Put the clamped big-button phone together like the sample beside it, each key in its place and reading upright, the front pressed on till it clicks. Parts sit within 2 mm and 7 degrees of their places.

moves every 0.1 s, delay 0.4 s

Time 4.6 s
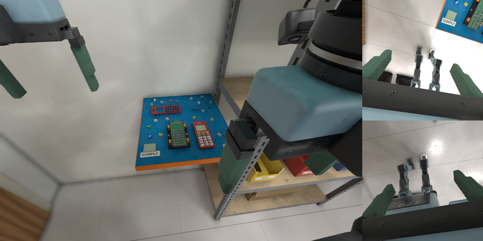C542 R529545271500600501598500518110e600506292 L445535307500600500598500519110e392500255 E489542

hold
L495504497500498500500
L488511491500496500500
L479518485500493500500
L472524479500490500500
L469528476500488500500e469515473
L468529476500488500500e470517471
L468528477500488500500e472520471
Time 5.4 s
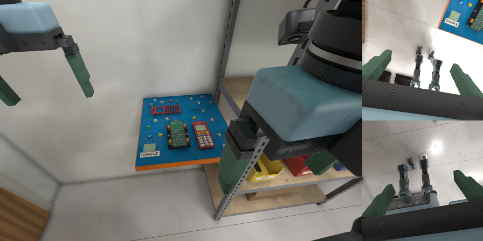C542 R529545271500600501598500518110e600506292 L440539303500600500597500525110e386502251 E489542

L469529477500488500500e473525471
L469529476499489500500e475530473
L469529477499489500500e477531471
L470530477500488500500
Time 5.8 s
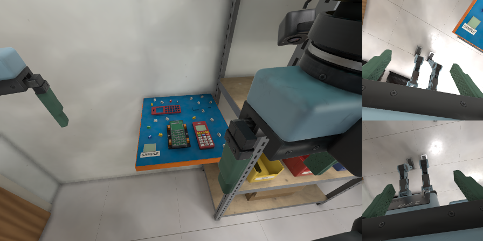C542 R529545272500600501598500518110e601506292 L427552293500600501591500542110e373511239 E489542

L471532477500488501500
L471531477500488501500
L470531477500489500500
L473527480500490500500
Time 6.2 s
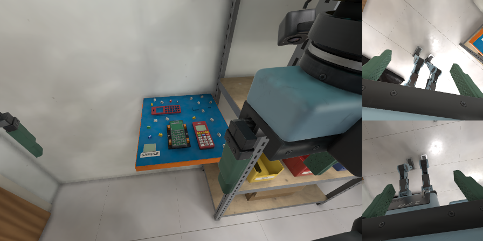C542 R529545271500600501598500518110e601506292 L413565282500600500582499558110e363524226 E489542

L479520484499492500500
L487511490499495500500
L495505496
hold
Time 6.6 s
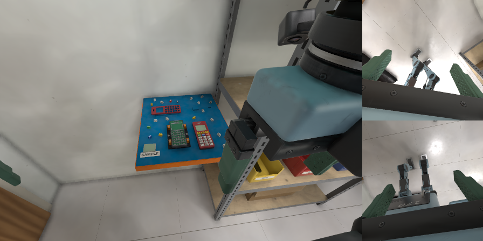C542 R529545271500600501598500518110e601506292 L401579273500600501571499571110e358536210 E489542

hold
hold
B501499497
B503495490
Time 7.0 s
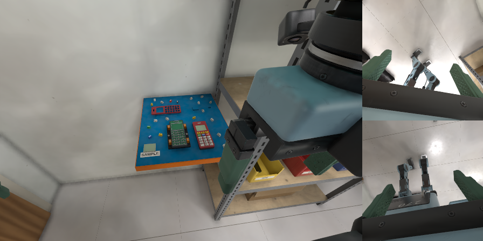C542 R529545271500600501598500518110e600506292 L397582270500600500568500574110e357539205 E489542

B506489479
B509483468
B512478459
B514474451
B515470444
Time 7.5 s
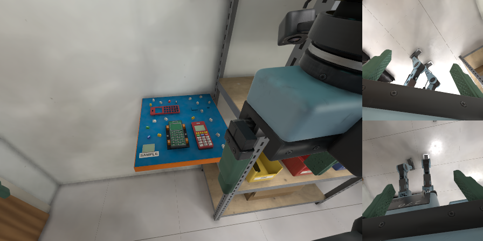C542 R529545271500600501598500518110e603506292 L397582270500600500568500574110e359539208 E489542

B516467438
B517465434
B518463431
B519463430
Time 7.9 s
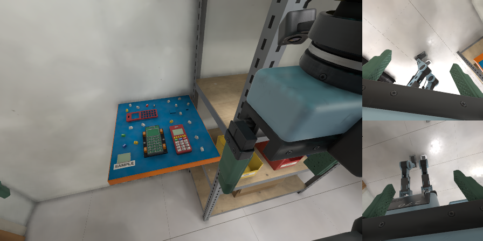C542 R529545271500600501598500518110e604506291 L397582270500600500568500574110e359539210 E489542

B518463430
B517464432
B517466436
B516470442
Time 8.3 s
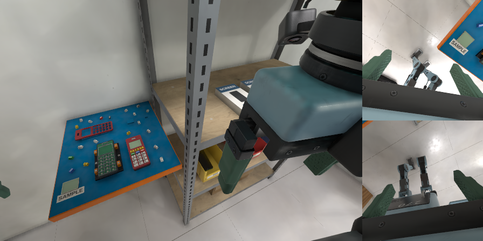C542 R529545271500600501598500518110e605506291 L397582270500600500568500574110e359539211 E489542

B514473449
L499500499501500500500 B512477456
B509482465
B507487475
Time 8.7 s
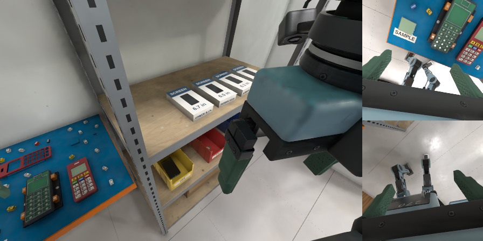C542 R529545271500600501598500518110e603506291 L397582270500600500568500574110e359539210 E489542

B504493485
hold
hold
hold
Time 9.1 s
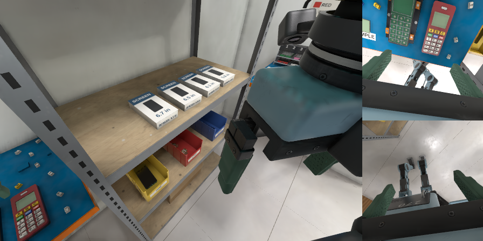C542 R529545271500600501598500518110e601506291 L397581270500600500568500574110e357539207 E489542

L500500500
hold
hold
hold
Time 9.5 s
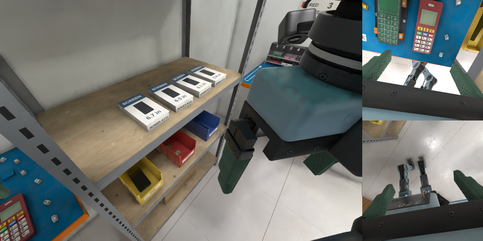C542 R529545271500600501598500518110e601506292 L397582270500600500568500574110e358539205 E489542

hold
R500496499e493509511 L500496500e500500501
R500488499e482519523 L501487500501500500500e500497501
R500480500501500500500e477519525 L500479500e500490500
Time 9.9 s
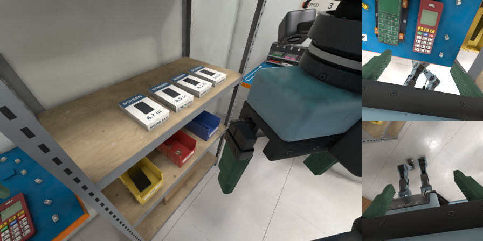C542 R529545271500600501598500518110e600506292 L397582270500600500568500574110e357539205 E489542

R500476499e475513520 L500475500e501487501
R500475499e476508513 L500474500e502488502
R500479500e485501505 L501479500e501491503
R500487501499500500500e497494498 L500487500e502495502
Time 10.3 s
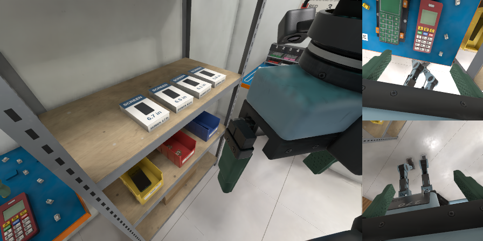C542 R528545273500600501598500518110e594515301 L397581271500600501568499574110e357541207 E489542

R500496502e504495496 L500497500499500500500e502499501
R500501502499500499500e504498497 L500504500e500502499
Le500502500
hold
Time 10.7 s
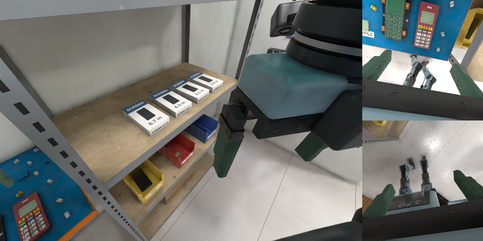C542 R527544277499600502598500518110e587526308 L396580276500600501568499574110e357546213 E489542

hold
E501500
E515497
E543491
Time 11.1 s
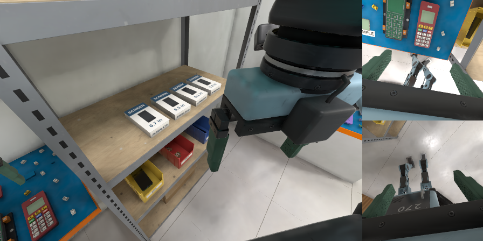C542 R527548280500600501598500518110e587529310 L396585279500600500568500574110e357551215 E489542

E577483
E607477
E625473
E628473
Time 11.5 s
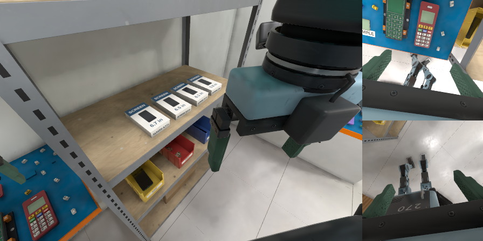C542 R529548279500600501599500515110e590529307 L397585282500600500570500571110e356551220 E491542

E615475
E588481
E552489
hold
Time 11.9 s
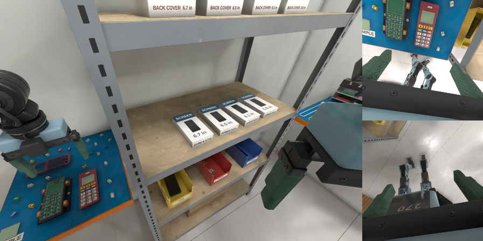C536 R548550261501600501595500470110e615531259 L431587321500600501594500533110e367553283 E517536

hold
hold
hold
hold
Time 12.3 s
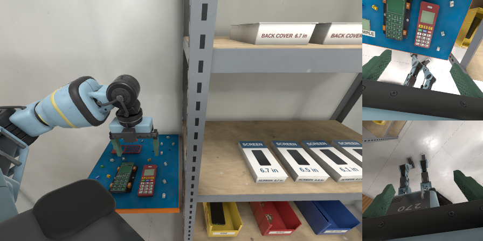C532 R556552241501600500578500438110e618533215 L469589339500600501600500498110e395554327 E538532

hold
L511495506499503500500
L520494512499507500500
L516513516499510500500
L506536516500512500500
L497549509500512500500
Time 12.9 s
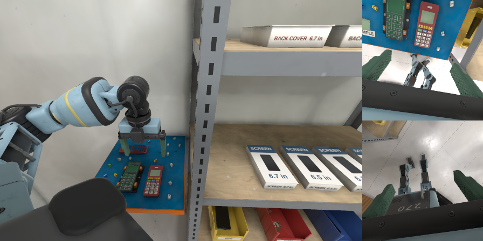C532 R557552240501600500577500437110e618533214 L471589340500600500600500495110e399555330 E539532

L491553502500512499500
L491555496501513499500
L493553493501513500500
L497544493500511500500
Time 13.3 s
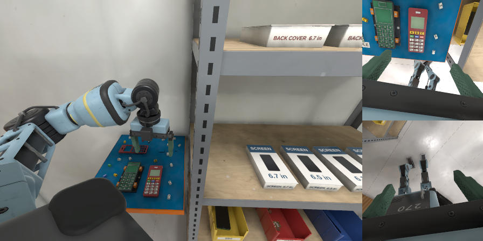C532 R557552240501600500577500437110e618533213 L476598346500600499598500480110e402560331 E539532

L499532494500508500500
L500517496
L500505498
hold
